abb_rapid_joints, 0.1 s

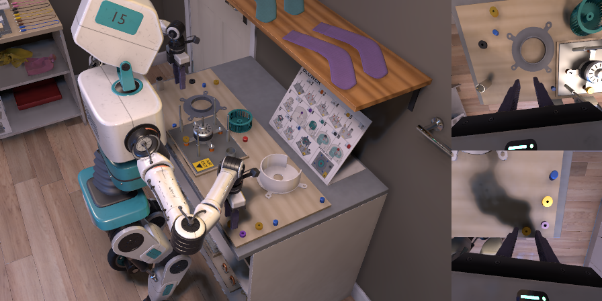R joints 110 98 -121 139 -100 85 -129, 263 -362 852, 0 0 -100, -14 -99 0, 46. L joints 122 71 -118 119 -80 88 -132, 380 330 946, 0 0 -100, 6 -100 0, 37. Torso joints 333. Base. Camera -227 -1247 2142, 34 64 -69, 89 -46 0
T_ROB_R: MoveAbsJ [110.4,97.6,-121.0,139.1,-99.6,85.0,-129.5], vmax, fine, tool0;
T_ROB_R: g_MoveTo 46.3;
T_ROB_L: MoveAbsJ [122.3,71.2,-117.8,119.1,-80.0,87.7,-131.5], vmax, fine, tool0;
T_ROB_L: g_MoveTo 36.8;
Set_torso [333.3];
Set_base [0.0,0.0,0.0];

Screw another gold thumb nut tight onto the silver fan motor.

T_ROB_R: MoveAbsJ [108.2,96.9,-122.7,138.9,-102.4,81.9,-130.0], vmax, fine, tool0;
Set_base [-0.2,0.0,0.0];
